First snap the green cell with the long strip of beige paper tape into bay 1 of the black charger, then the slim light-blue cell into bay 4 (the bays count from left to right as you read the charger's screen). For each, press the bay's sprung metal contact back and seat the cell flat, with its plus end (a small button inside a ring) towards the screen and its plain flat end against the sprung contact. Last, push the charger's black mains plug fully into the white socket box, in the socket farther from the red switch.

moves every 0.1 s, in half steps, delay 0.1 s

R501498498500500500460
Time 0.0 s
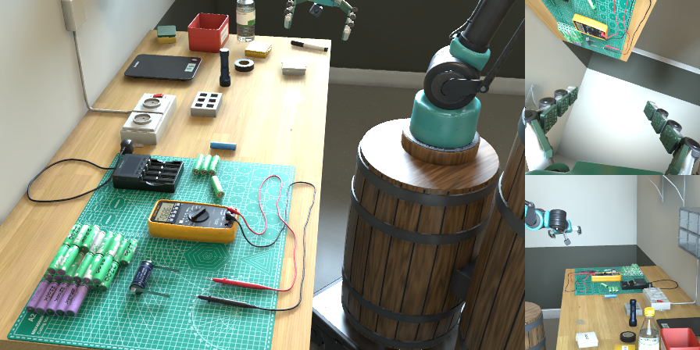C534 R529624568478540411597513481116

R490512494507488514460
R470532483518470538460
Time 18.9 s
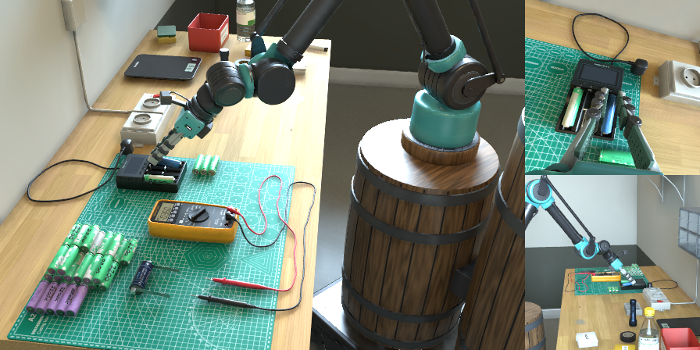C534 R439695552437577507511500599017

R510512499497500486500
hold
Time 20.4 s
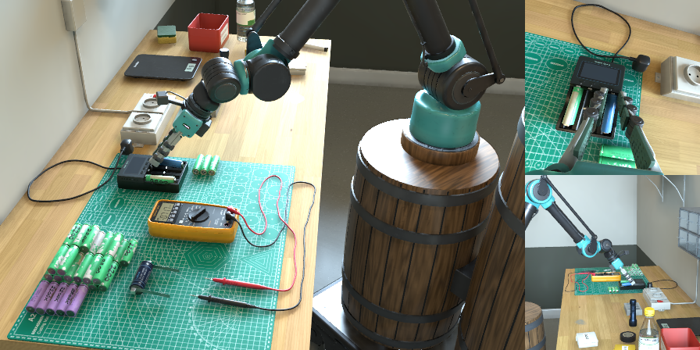C534 R440695552440580507511500599027

hold
R502492501498500499500
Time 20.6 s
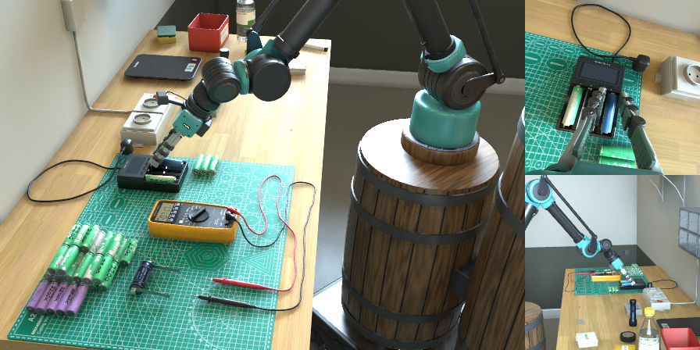C534 R440695552440580507511500599026

R502480501498500496500
R502472497
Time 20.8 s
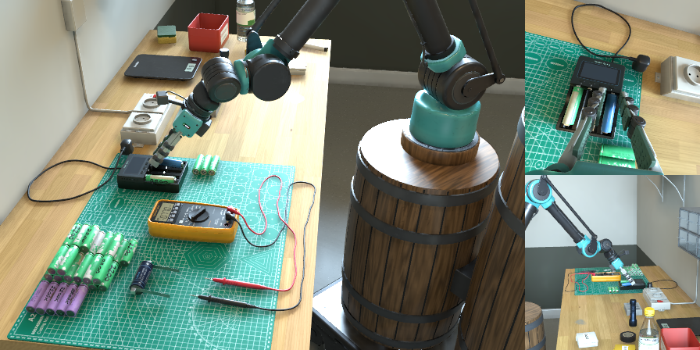C534 R440695552441580506511500599026

R504474486
R505482477
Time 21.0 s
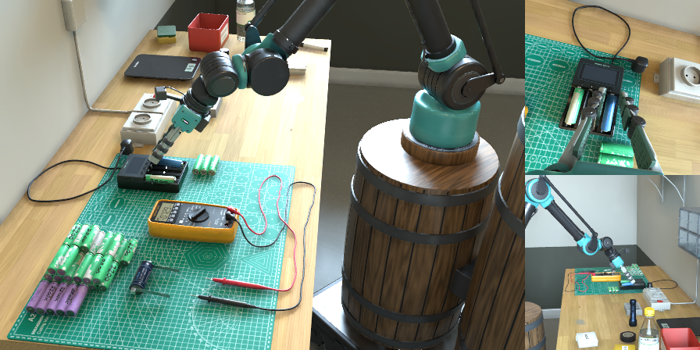C534 R440692551442581506511500599026

R505490477
R505498482
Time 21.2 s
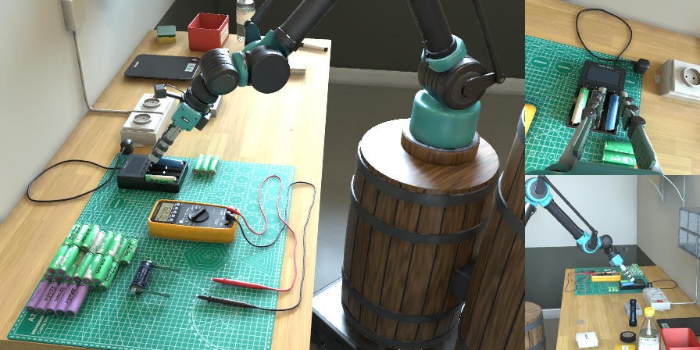C534 R440690549442581506511500599026

R505506489
R504514498
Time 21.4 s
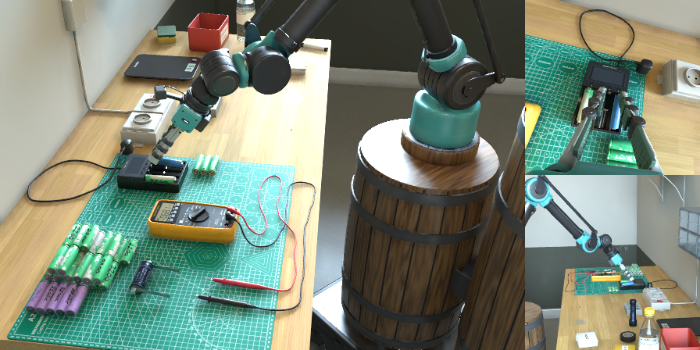C534 R440691547442581506511500599026

R502518501
R502518501
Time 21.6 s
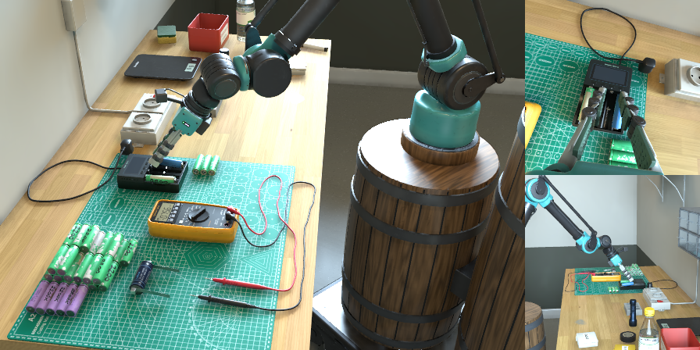C534 R441693547441581506511500599026

R502512501
hold
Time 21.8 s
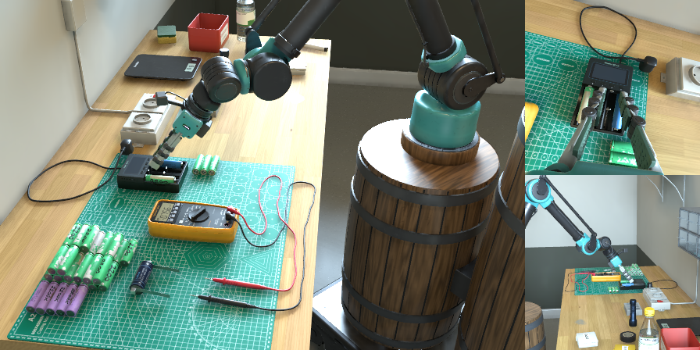C534 R441694547441580507511500599026

hold
R500482504499498494518
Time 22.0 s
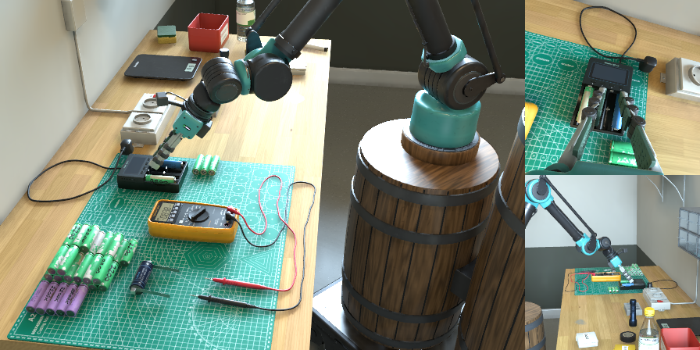C534 R441694547441580507511499599026

R495454508501492491500
R485438519509476482500
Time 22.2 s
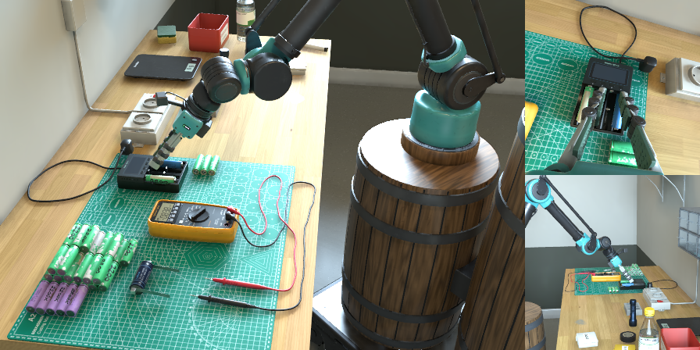C534 R440691548443582507510499600026

R478442531516456472500
R470464540514440466500
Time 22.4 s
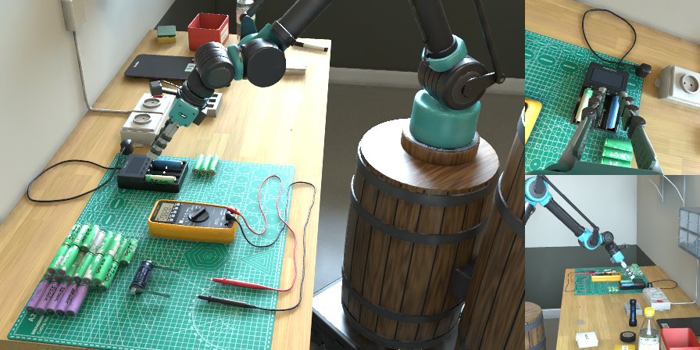C534 R438684550449586504498494600030

R467484540509430468500
R467494540503424473500
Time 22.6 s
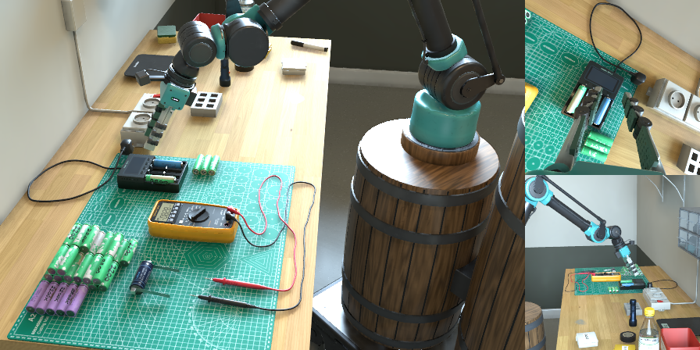C534 R434682554460592498473491596044

R467496540497420479500
R467498540491420485500
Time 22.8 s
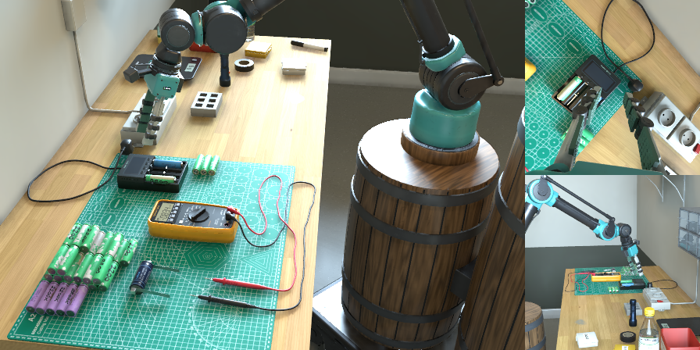C534 R431681558472595488446494584044

R468498539485420493500
R469498537480420501500
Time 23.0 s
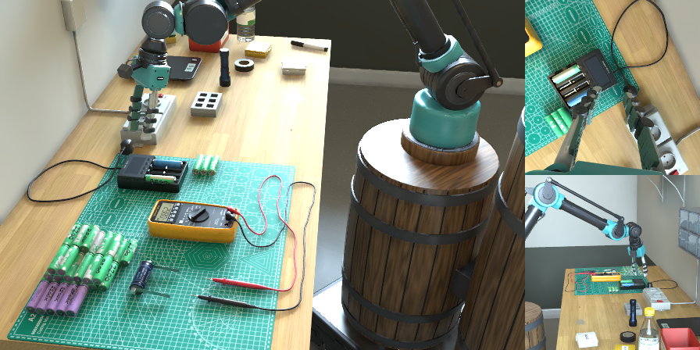C534 R427682563482596477423501564044

R469500537477422506500
R467508540476432511500
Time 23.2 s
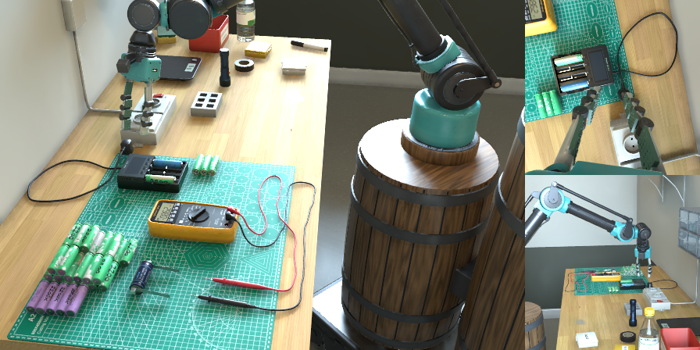C534 R423682567490593465408505538044

R468514539479446515500
R479510525486468510500
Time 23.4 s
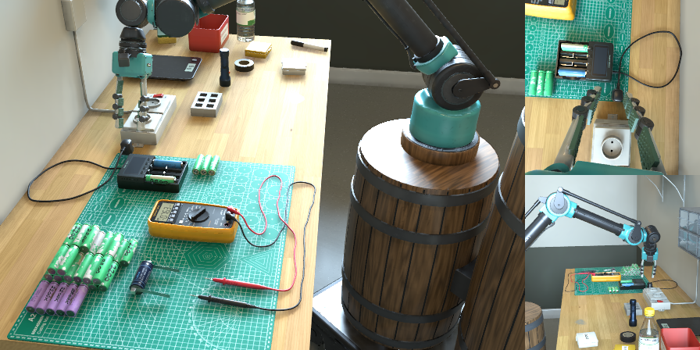C534 R419683571496589455401503515044

hold
hold
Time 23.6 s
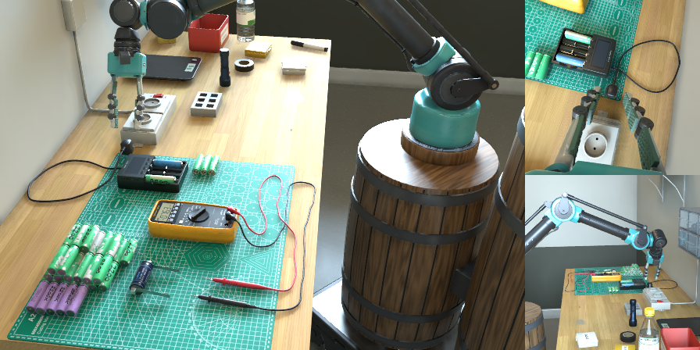C534 R417684573498587451400501505044

hold
R503518488502510501500
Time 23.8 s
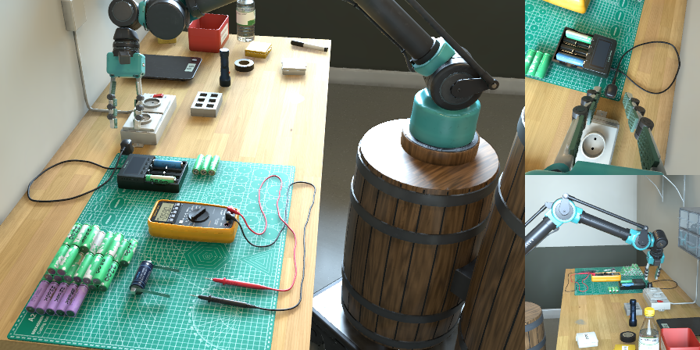C534 R417684573498587451400501506044

R502540478502518501500
R502540475500514500500
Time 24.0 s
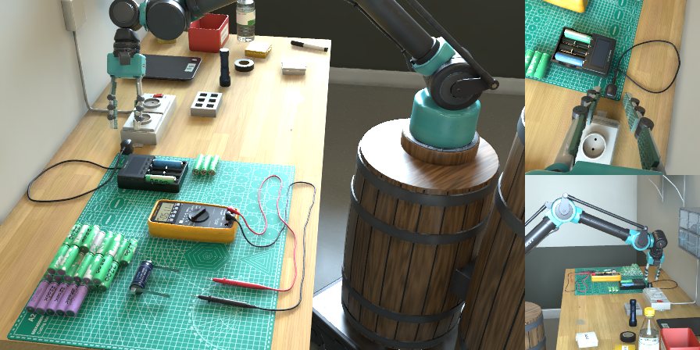C534 R417688571495587452401500510044

R502528482500506500500
R501514491
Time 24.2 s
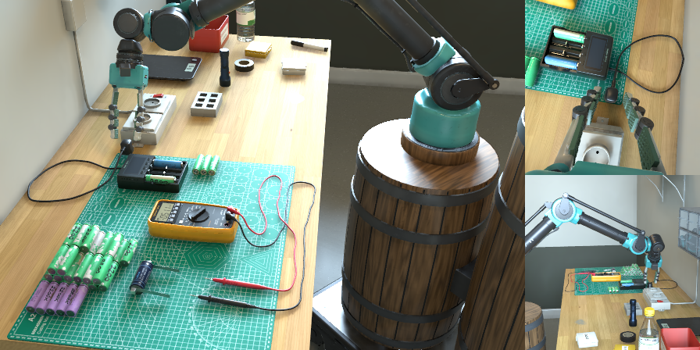C534 R417692569493587452401500515044

hold
hold
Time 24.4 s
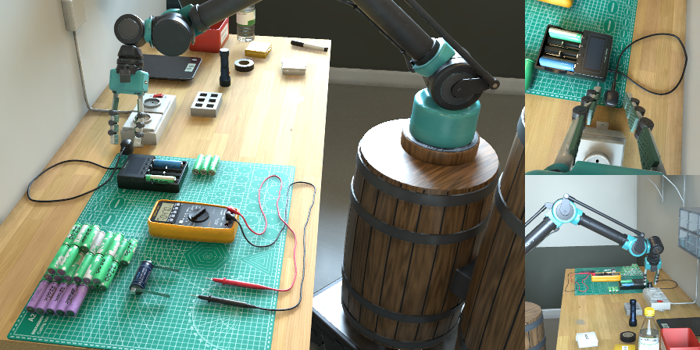C534 R417694568493587452401500515044

hold
R503496499500500500460
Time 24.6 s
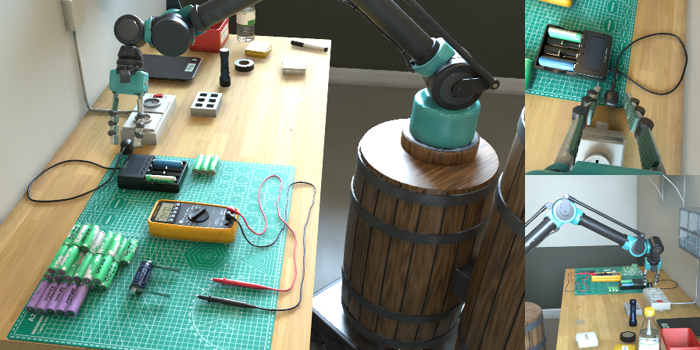C534 R417693568493588452401500515044

R503496499500500500460
R503496499500500500460
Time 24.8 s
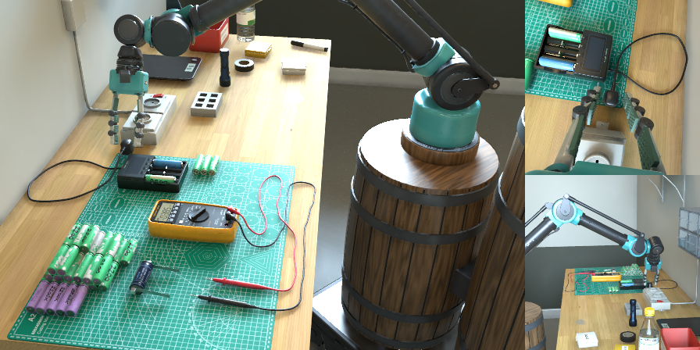C534 R417693568493588452401500515044

hold
R502496501500500500461
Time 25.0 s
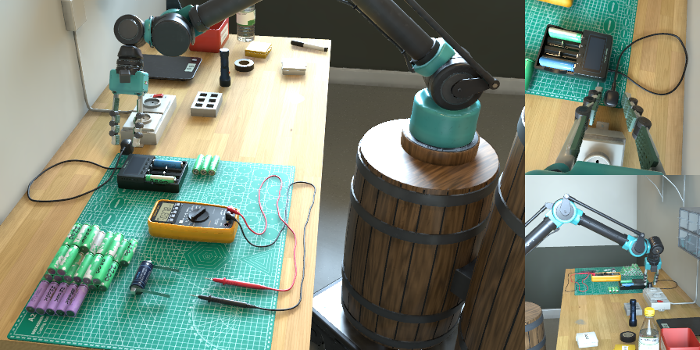C534 R417693568493588452401500515027

hold
hold
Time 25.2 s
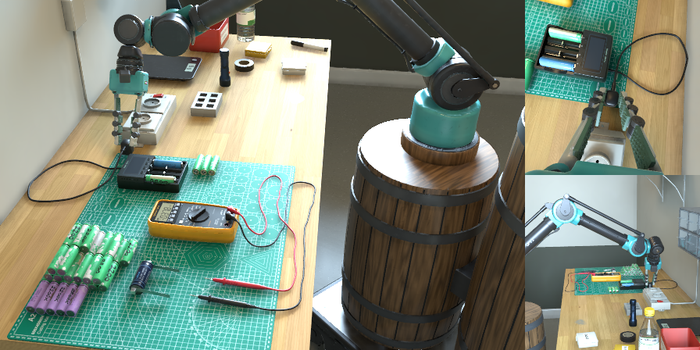C534 R417693569493588452401501515024

hold
R502484501
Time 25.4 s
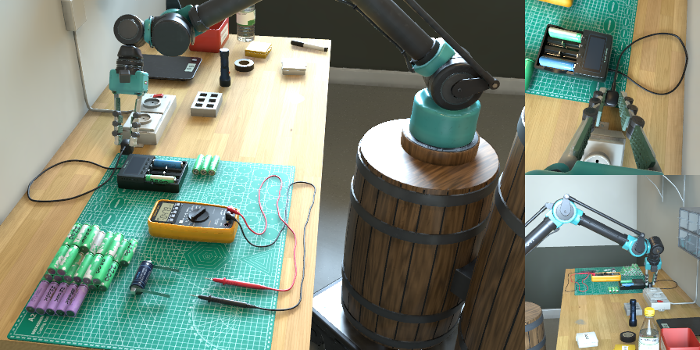C534 R417693569493588452401501515024

R502460504
R505440510
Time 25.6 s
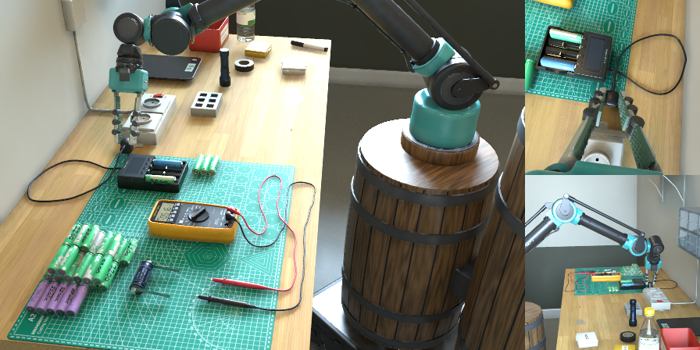C534 R417690569493588452401501515024

R507426519
R510434540
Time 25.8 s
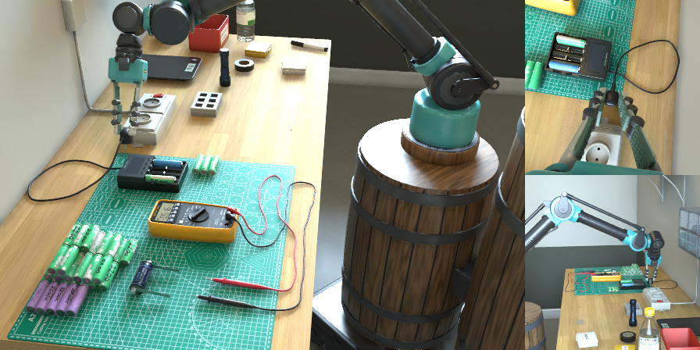C534 R418682571493588452401501515024

R516454567499498502500
R519474586499496502500
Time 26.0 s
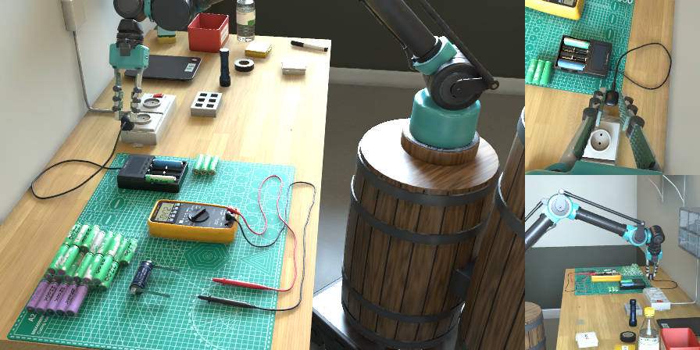C534 R419677578493588452401500514024

R520486587500494500500
R518494576
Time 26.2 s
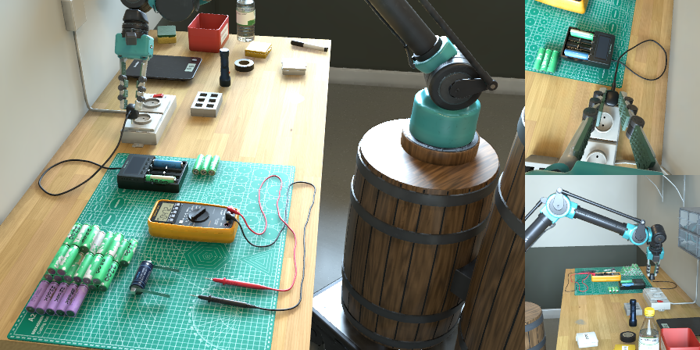C534 R421676587494587452401500512024

R514496564500496500500
R511496543
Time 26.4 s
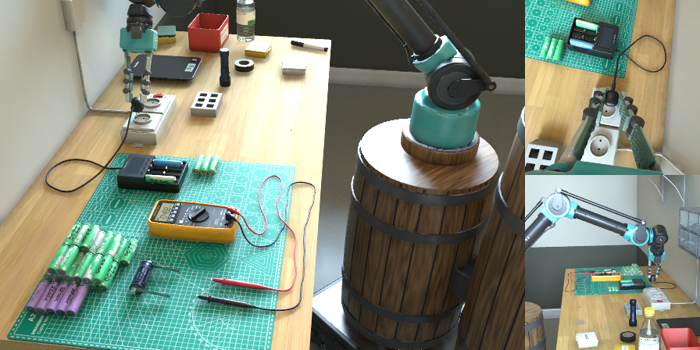C534 R422676595495587451401500511024

R506496520
hold
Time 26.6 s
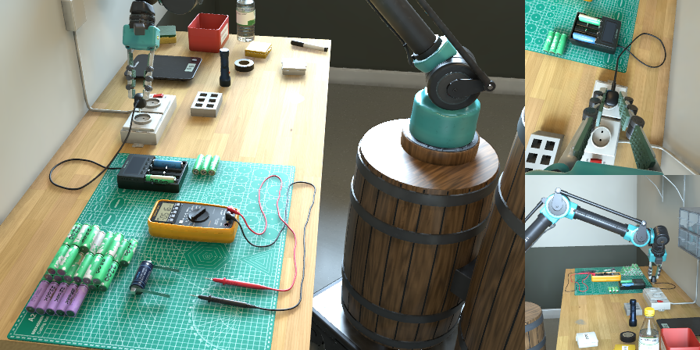C534 R422676597495587451401500511024

R503496499
hold
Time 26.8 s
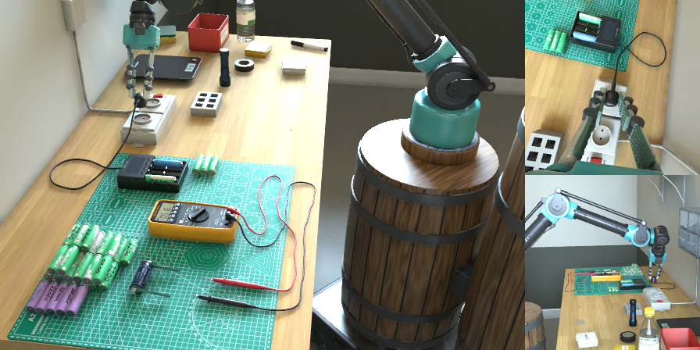C534 R422676597495587452401500511024

hold
R503496499
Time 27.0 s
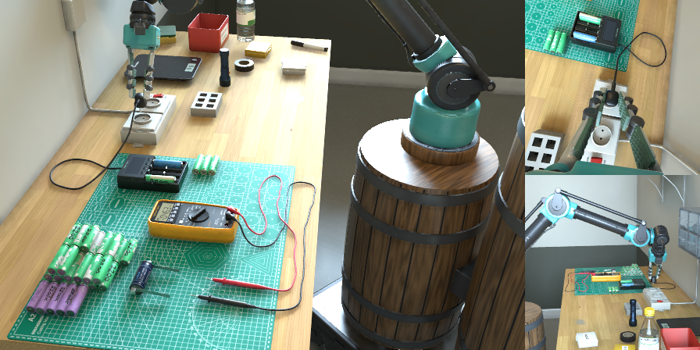C534 R422676597495587452401500511024

hold
hold
R501506498502502501500
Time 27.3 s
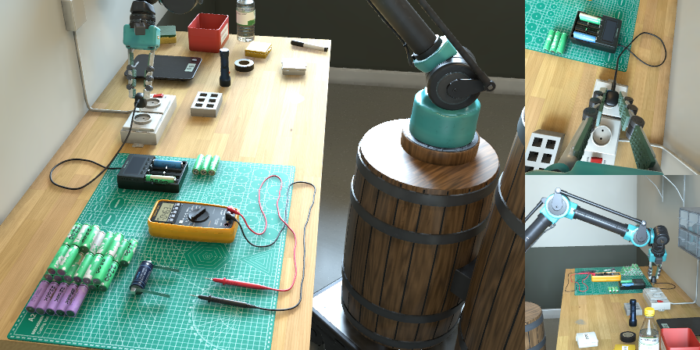C534 R422676597495587452401500511024

R501518498502504501500
R503524499
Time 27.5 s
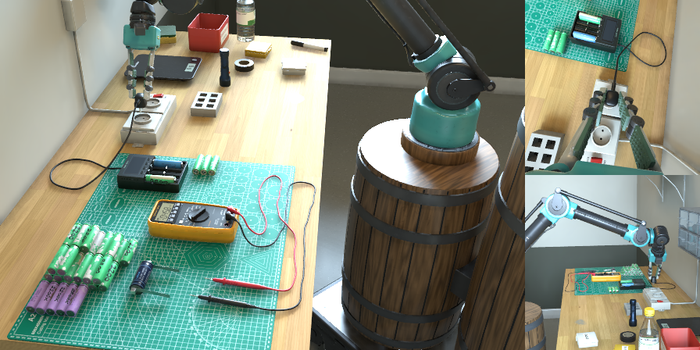C534 R422678597494588452401500511024

R502522501500502500500
R502516501
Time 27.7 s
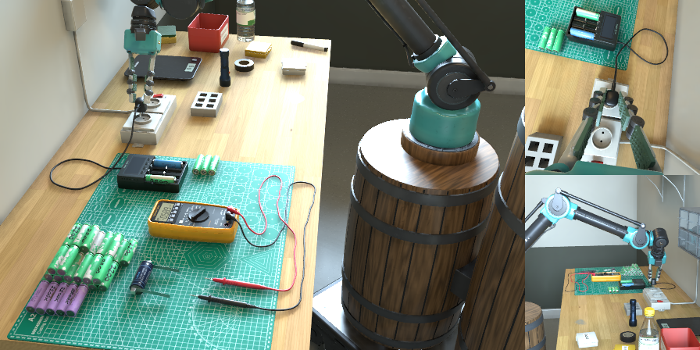C534 R422681597494588452401500512024

R503510499
R503508499
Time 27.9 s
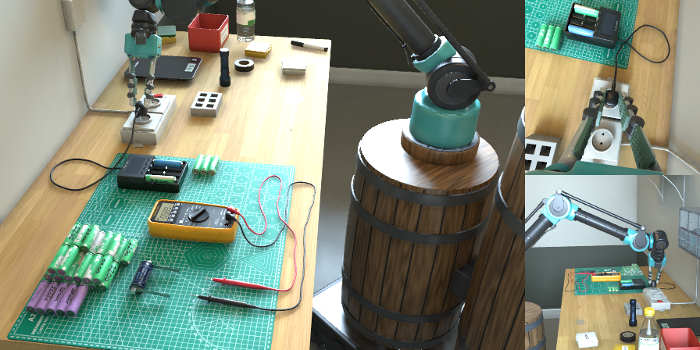C534 R422683597494588452401500513024

R503506499
R502502501
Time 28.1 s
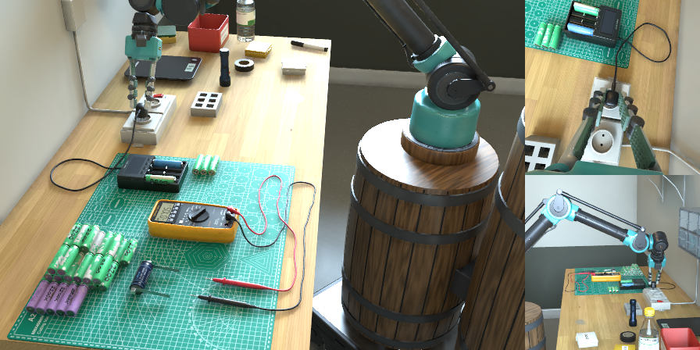C534 R422684597494588452401500513024

hold
hold
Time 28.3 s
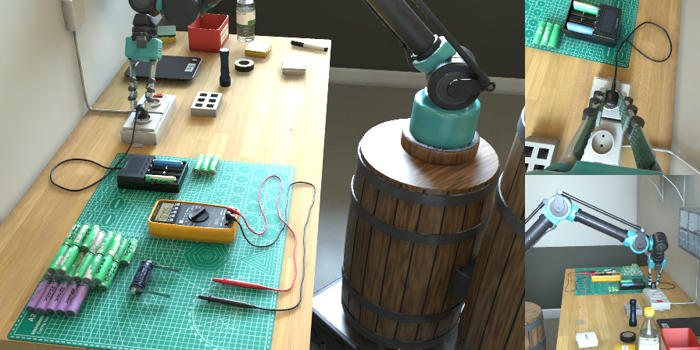C534 R422684597494588452401500513023

R503506499
R503512499
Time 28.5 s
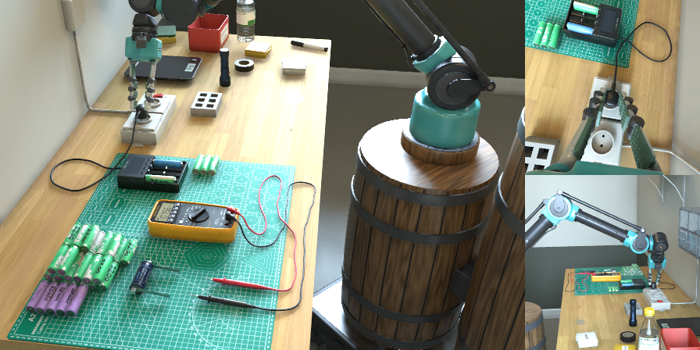C534 R422684597494588452401500513023

R503516499
R501516498
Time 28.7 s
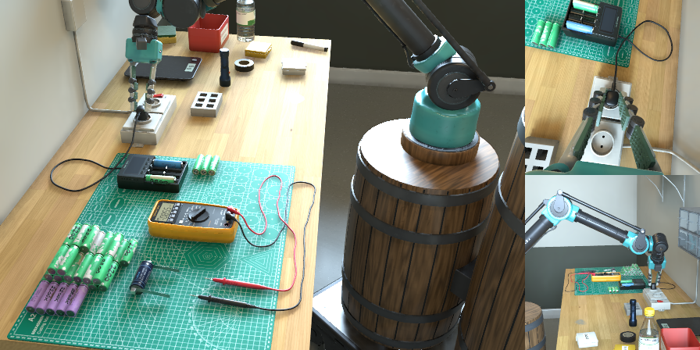C534 R422686597493588452401500513023

R501518498
R501522498
